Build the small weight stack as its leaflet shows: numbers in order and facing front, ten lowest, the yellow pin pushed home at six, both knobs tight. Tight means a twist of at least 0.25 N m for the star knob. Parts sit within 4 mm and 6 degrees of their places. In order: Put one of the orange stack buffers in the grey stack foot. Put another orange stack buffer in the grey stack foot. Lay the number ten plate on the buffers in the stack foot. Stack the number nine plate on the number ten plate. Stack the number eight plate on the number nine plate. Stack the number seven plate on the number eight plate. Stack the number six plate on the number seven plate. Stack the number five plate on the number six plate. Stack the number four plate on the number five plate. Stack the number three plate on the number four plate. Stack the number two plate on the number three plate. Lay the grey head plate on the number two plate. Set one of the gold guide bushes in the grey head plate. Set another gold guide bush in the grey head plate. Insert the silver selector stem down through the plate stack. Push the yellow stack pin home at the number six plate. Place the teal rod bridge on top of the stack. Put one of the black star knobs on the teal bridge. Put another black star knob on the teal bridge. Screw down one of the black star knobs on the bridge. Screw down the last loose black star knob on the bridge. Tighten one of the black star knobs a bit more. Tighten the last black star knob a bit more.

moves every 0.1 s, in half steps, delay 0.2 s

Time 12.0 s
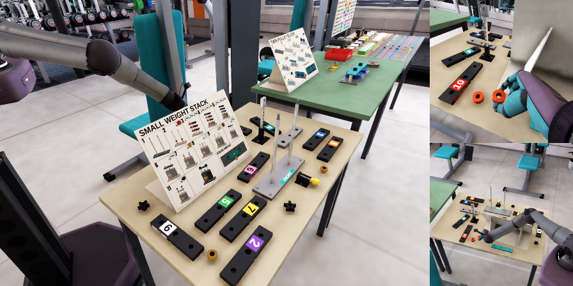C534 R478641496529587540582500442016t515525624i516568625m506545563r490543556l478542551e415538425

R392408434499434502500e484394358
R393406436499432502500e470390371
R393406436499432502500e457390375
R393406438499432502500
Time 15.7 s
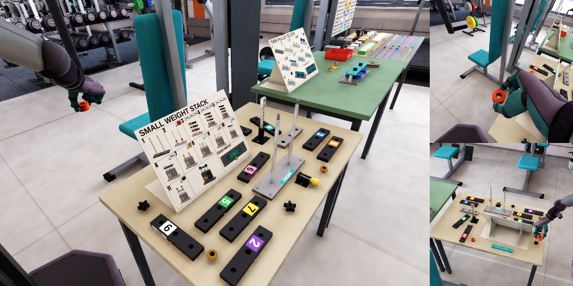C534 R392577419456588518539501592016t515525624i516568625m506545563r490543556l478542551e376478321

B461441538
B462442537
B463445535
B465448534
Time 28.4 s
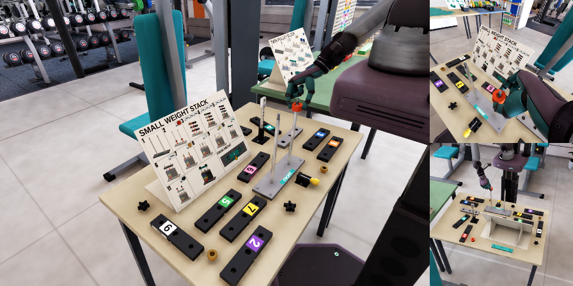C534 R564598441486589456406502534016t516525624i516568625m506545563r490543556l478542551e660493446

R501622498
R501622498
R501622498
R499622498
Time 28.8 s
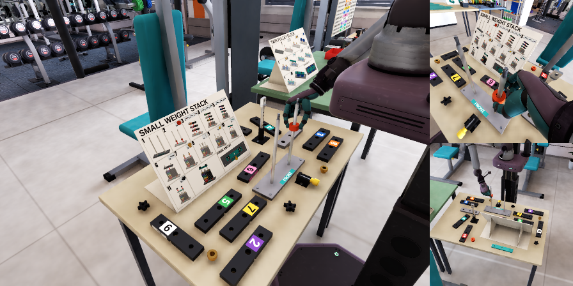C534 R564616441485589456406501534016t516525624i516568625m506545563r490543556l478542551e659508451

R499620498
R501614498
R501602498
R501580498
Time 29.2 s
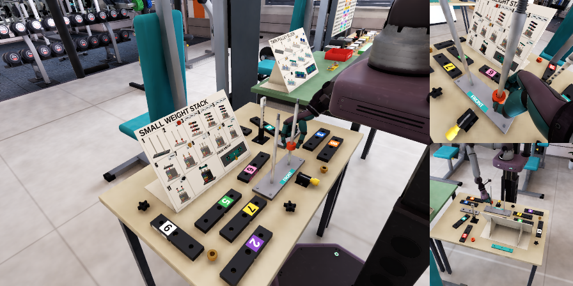C534 R564639441486588456406502534016t516525624i516568625m506545563r490543556l478542551e658532453

R501556498
R501534498
R501520498
hold
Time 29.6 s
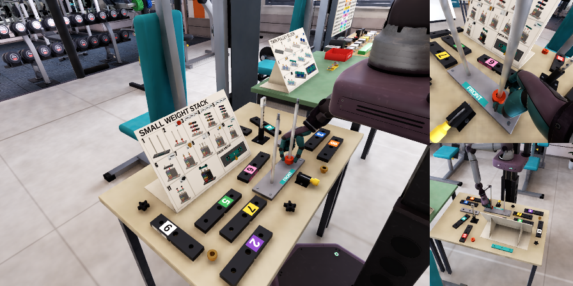C534 R564652441486589456406502534016t516525624i516568625m506545563r490543556l478542551e657542451

Rt500512498i501487497
Rt500504499i500496499
Rt500499500i500501500
Rt500497500i500503500
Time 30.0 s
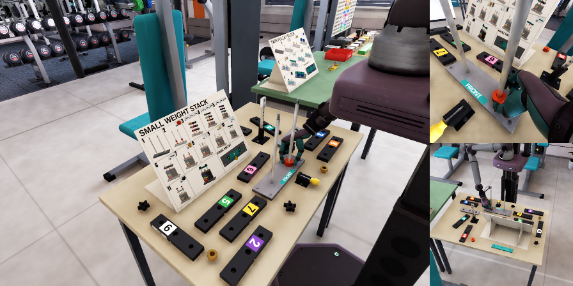C534 R564654441486589456406501534016t516525624i516568625m506545563r490543556l478542551e657544450

Rt500495500i500505500
Rt500492500i500509500m500499505r500500503l501498504
Rt500494500i500510500m500498507r500499503l500499503
Ri499510500m500498508r500498507l501498506
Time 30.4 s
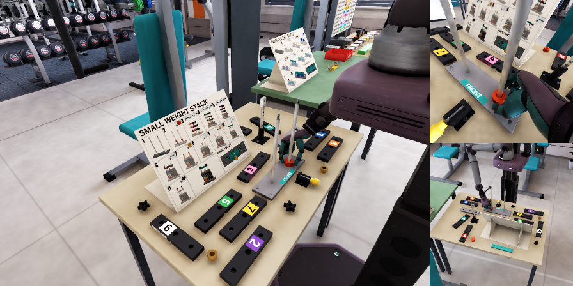C534 R564654441486589456406501534023t516520624i516572625m506544564r490542556l478542551e657544450

Ri499507500m500500506r500499503
Ri499505500m500501504l500499502
Ri499504500m500501503r500500502l500500502
Ri499503500r500501503
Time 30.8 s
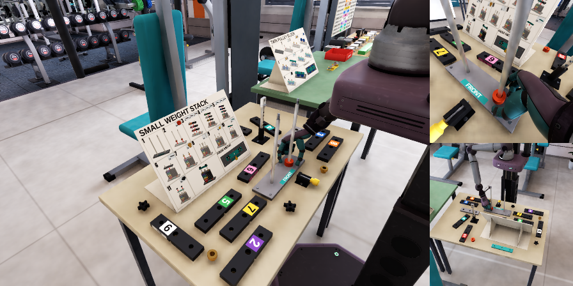C534 R564654441486589456406501534030t515516624i516579625m506543573r490541562l478539557e657544450

Ri499502500
Ri499501501r500500502l501500502
Ri499500501
hold
Ri499500500r500499501
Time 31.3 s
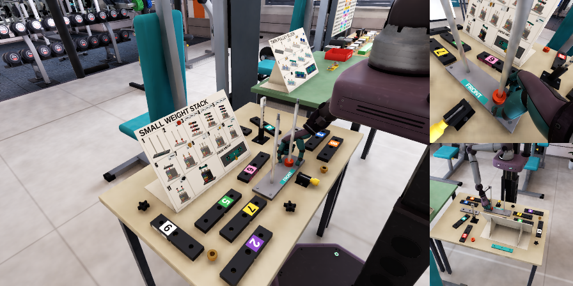C534 R564654441485589456406501534031t515516624i515579626m506544574r490541565l479539559e657544450

R498498499i499500500
R499490502i499499500
R501470504
R502444507
R504414507i501499500
R502384507
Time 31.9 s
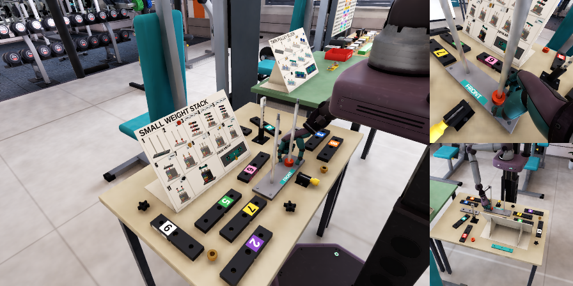C534 R564652442486589456406501534030t515516624i514579626m506544574r490540566l479539560e657542451

R501360504
R499344502
R501338498
R501334496499500502500
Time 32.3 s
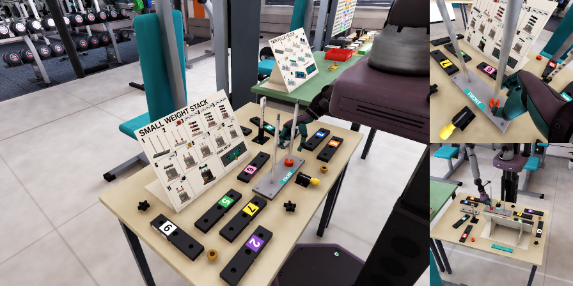C534 R565635443486589457406502534030t515516624i515578626m506544574r490540566l479539560e658526453

R499334496
R499332496
R499340496
R501354496
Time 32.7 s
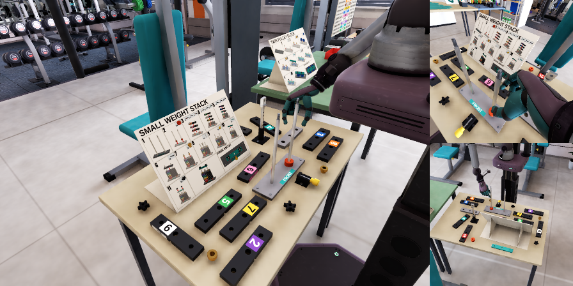C534 R565604443485589457406501534030t515516624i515578626m506544574r490540566l479539560e660493446

R501382498
R501414498
R499446498
hold
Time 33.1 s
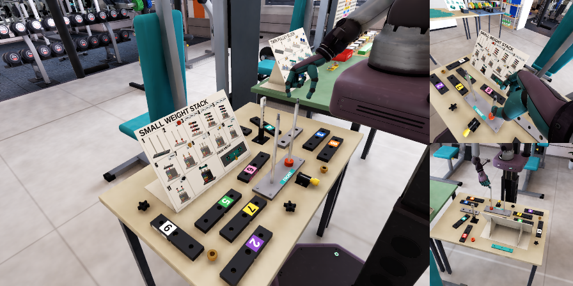C534 R565580443486589457406501534030t515516624i515578626m506544574r490540566l479539560e661476433

hold
hold
R500498500
hold
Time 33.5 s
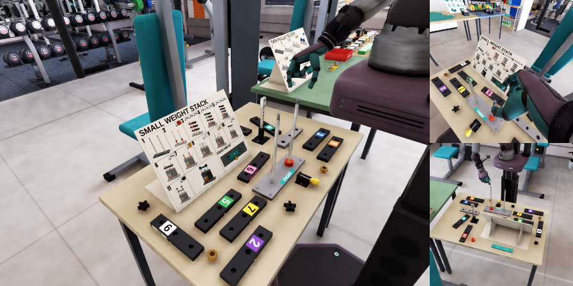C534 R565576443485589456406501534030t515516624i515578626m506544574r490540566l479539560e661474431

hold
B505493498
B513481494
B522467489
B528458486
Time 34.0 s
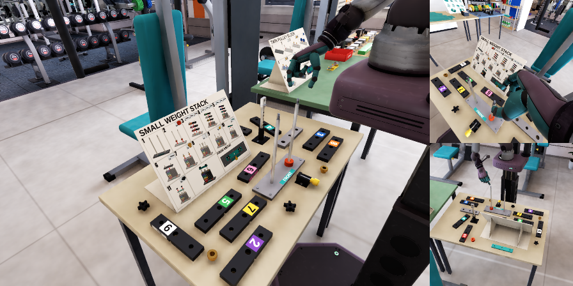C534 R566575446485589457406501535030t515516624i515578626m506544574r490540566l479539560e662474435

B530454485
B529456486
B525463488
B517474491
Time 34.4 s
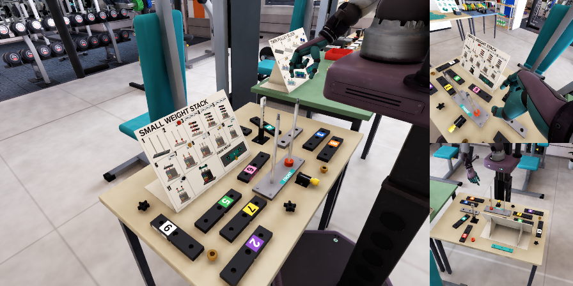C534 R574576471483589457408501539030t515516624i515578626m506544574r490540566l479539560e670474454

B508488496
hold
hold
hold
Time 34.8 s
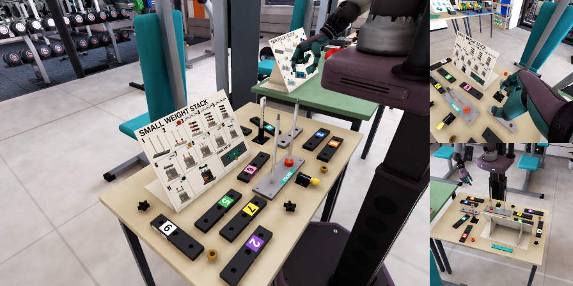C534 R578575480482589457408501540030t515516624i515578626m506544574r490540566l479539560e673474461

hold
hold
hold
hold
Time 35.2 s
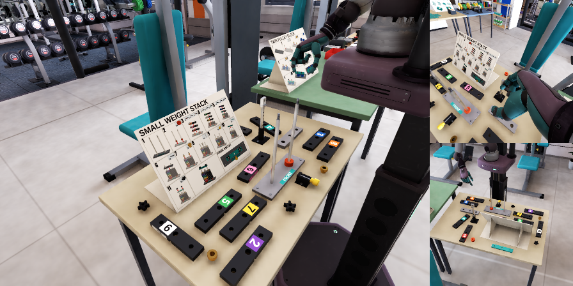C534 R578575479482589457408501540030t515516624i515578626m506544574r490540566l479539560e673474461

R487502502t500496500i500503499
R470508510t500495500i500504499
R441516523i500504500
R413524534
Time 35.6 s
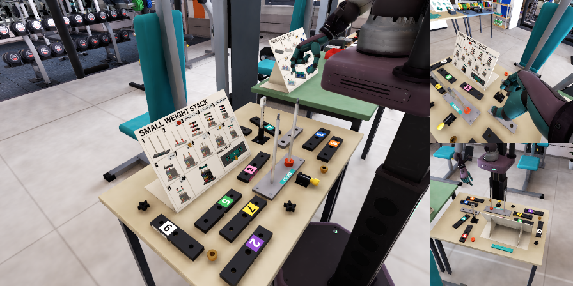C534 R576576480482589457408501540033t515513624i515580625m506544574r490540566l479539560e672475463

R386532542
R367538550499500502500
R358540553
R356542554499502502500
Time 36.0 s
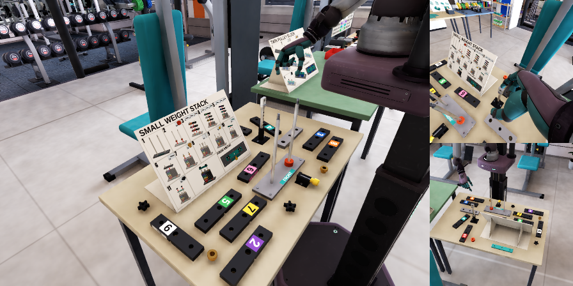C534 R562580485482589457408501540037t515511624i515582626m506544574r490540566l479539560e663477475

R358546553
R363556550500502500500
R374572547
R386588542
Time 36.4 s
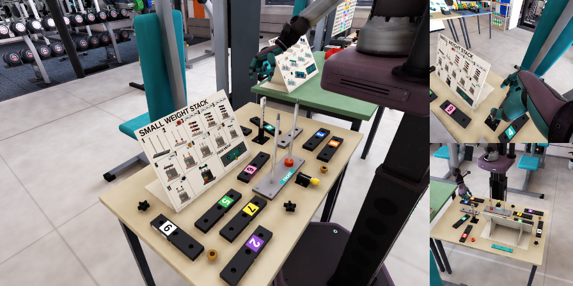C534 R535589496482588456408501540037t515511624i515582626m506544574r490540566l479539560e637488497

R402608539499502502500
R412622533
R418634531
R418636531
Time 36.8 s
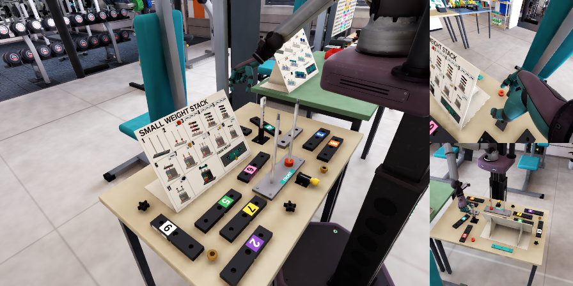C534 R516606503481587455409501540037t515511624i515582626m506544574r490540566l479539560e619505506

R418636531501502502500
R420634531
R430626528
R438610526499502502500
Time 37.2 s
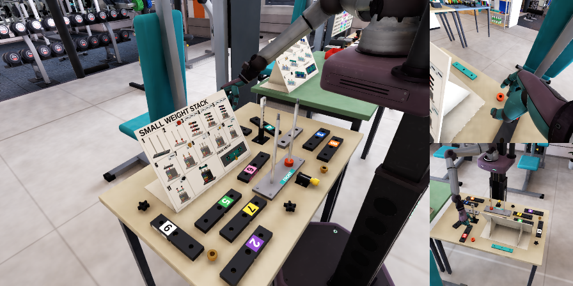C534 R502628509480587454409501541037t515511624i515582626m506544574r490540566l479539560e604528508

R455584518
R469558514
R485530508
hold
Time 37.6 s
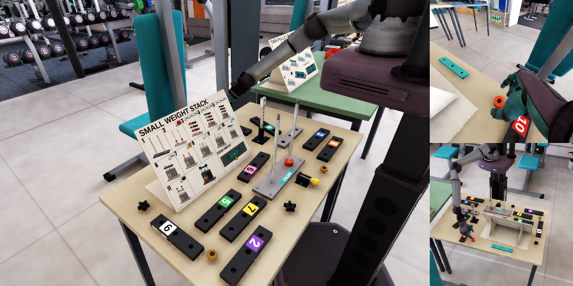C534 R492645512480586454409500541037t515511624i515582626m506544574r490540566l479539560e594546503

R500502500
hold
hold
hold
hold
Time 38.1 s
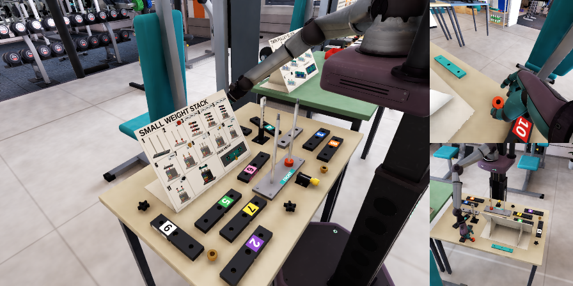C534 R492646513479587454409500541037t515511624i515582626m506544574r490540566l479539560e592547502

hold
hold
R502496501
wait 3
R502506499t500505500i500495500
R502516499
R502530499t500503500i500499500
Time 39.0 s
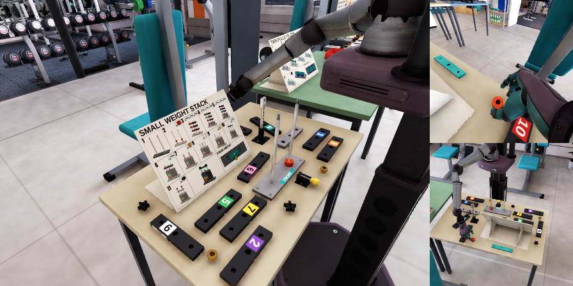C534 R492646513479587454409500541036t515512624i515581626m506544574r490540566l479539560e593547502

R502540499t500507500i501495500m500500499r500500499l500500499
R502544499t500499500i500499500m499500500r500500501l500499500
R501538498t500505500i500492499m500500499r500500499l500500499
R501528498t500498500i500501500m500500501r500500501l500500501e483520487
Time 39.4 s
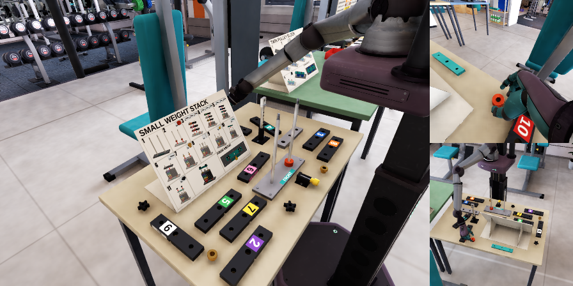C534 R492652513479586454409500541027t515518624i516576626m506544574r490540566l478539559e591553500

R501516498i500502500
R502508501m500500501
hold
R502500499
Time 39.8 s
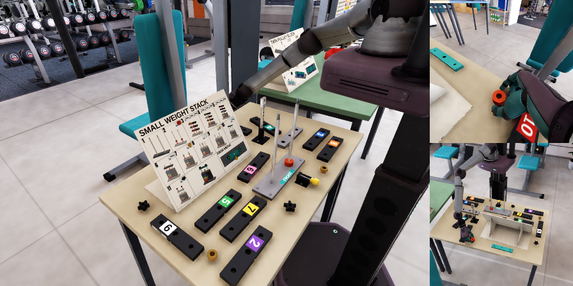C534 R492656513479586454409500541029t515516624i515577625m506544575r490540566l478539560e589556498

hold
Rt500506500i500494500
Rt500513500i500488500
Ri500488500
Rt500501500i500498500
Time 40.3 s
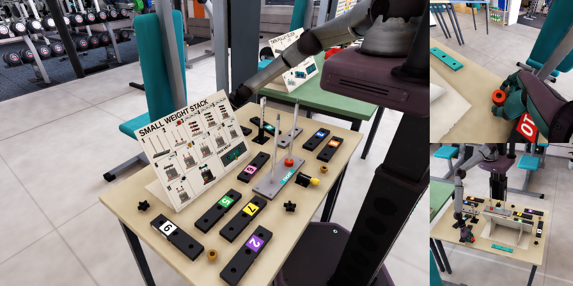C534 R492657513479587454409500541022t515521624i515572626m506543575r490540566l478539560e589556498

Rt500505498i501494498m500500498r500500498l501500499
Rt501512497i502487496m500500497r500500497l501500497
Rt501517495i502484495
R501494498m500500497r500500497l501500497
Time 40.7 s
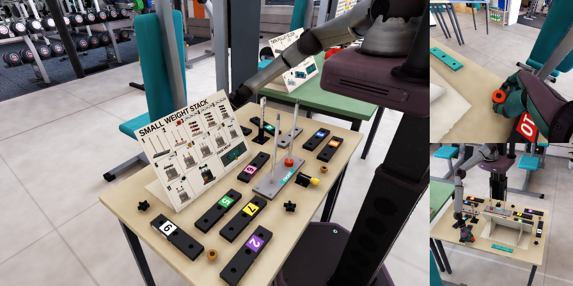C534 R492656513479587454409500541016t515524624i516568625m506544573r490540565l479539559e589556498

R501490498t502517496i502485496m500500497r500500497l501500497
R502482501t502516496m500500497
R502474501m500500497r500500497l500500498
R502466501m500500497l500500498
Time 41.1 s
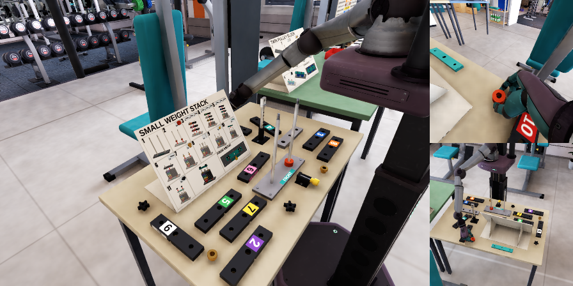C534 R492655513479587454409500541015t515525624i516568625m506544569r490540561l479539555e589555499

R502460499
R502464499i501484496m500500497r500501497l500501498
R502472499
R501484498
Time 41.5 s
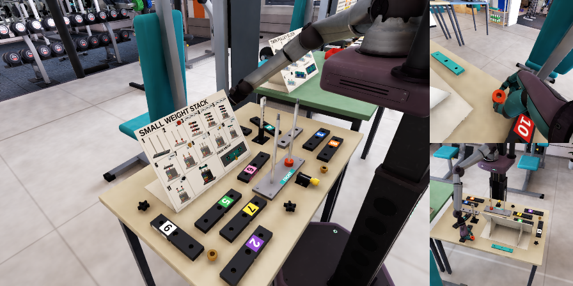C534 R492650513479587454409500541015t515525624i516568625m506544566r490540559l479540553e591549501

Rm500501498r500501499l500501499
hold
hold
R502484499r499501499l500501499
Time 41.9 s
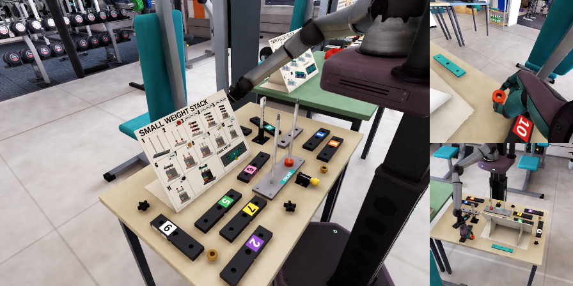C534 R492648513479587454409500541016t515525624i515568625m506544563r490541557l478541552e591548502

R502464501
R502432501
R502402499
R501370498501498498500
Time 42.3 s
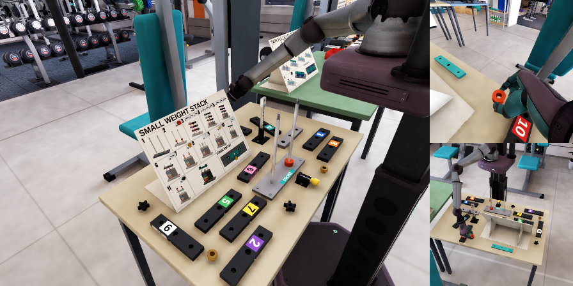C534 R492645513479587454409500541016t515525624i515568625m506545563r490542556l478542551e592546503

R502350499
R501338498
R501334498
R501334498
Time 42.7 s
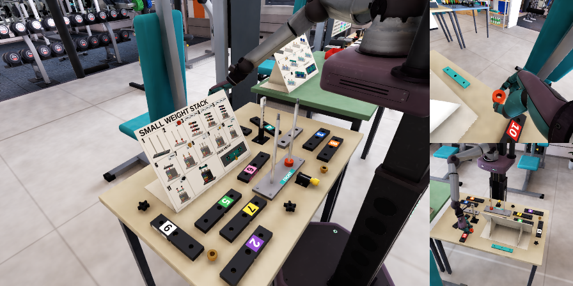C534 R492620513480587455409500541016t515525624i515568625m506545563r489542556l478542551e595522507

R502338492498502499500
R505356474498508499500
R506378450501516498500
R510412413501528498500
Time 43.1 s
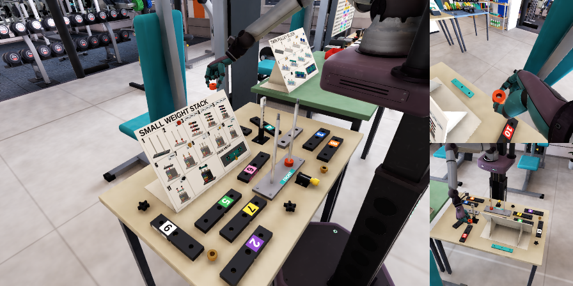C534 R492592512479587455409501542016t515525624i515568625m506545563r489542556l478542551e598498504

R513440381500538500500
R517466353498548499500
R521480340500552500500
R521488333500556500500
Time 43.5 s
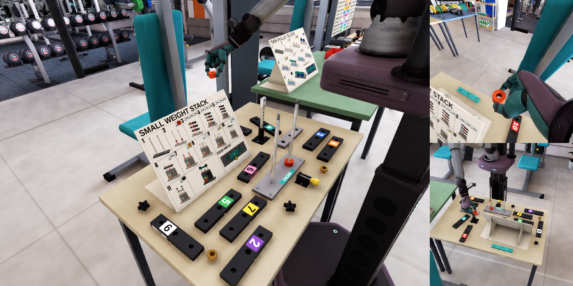C534 R493581498473587459417501556016t515525624i515568625m506545563r489542556l478542551e597481498

R522490334500556500500e401424401
R522490334500558500500e392444398
R524490336501556498500e389464400
R521490346501552498500e392482405
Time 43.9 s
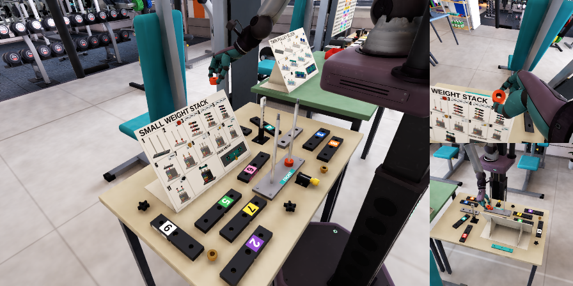C534 R495578467459586471444501583016t515525624i515568625m506545563r489542556l478542551e581462479

R520492364501546498500e403498416
R516494394501536498500e423506434
R511496426501524498500e447510454
R508498459
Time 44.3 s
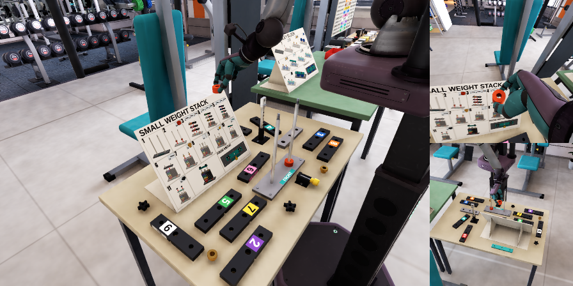C534 R498577444453587484469501595016t515525624i515568625m506545563r489542556l478542551e564460464

hold
Rt500516496r500501500
hold
R501498498500500500500
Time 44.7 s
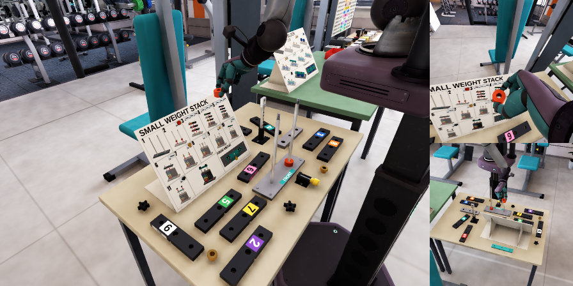C534 R499577439453587486474501597016t515525624i515568625m506545563r490542556l478542551e561461461

hold
hold
hold
B497499500
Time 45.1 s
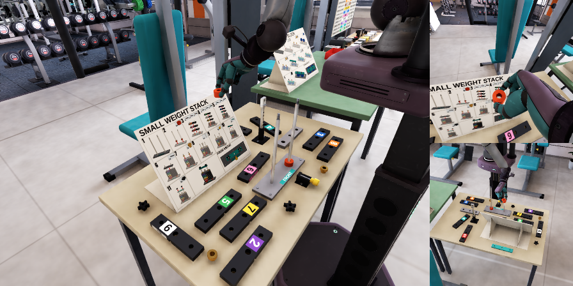C534 R498577439453587486474501597016t514525624i515568625m506545563r490543556l478542551e561461461

B488495500
B474489501
R509496496 B461484501
B452480501
B446477501
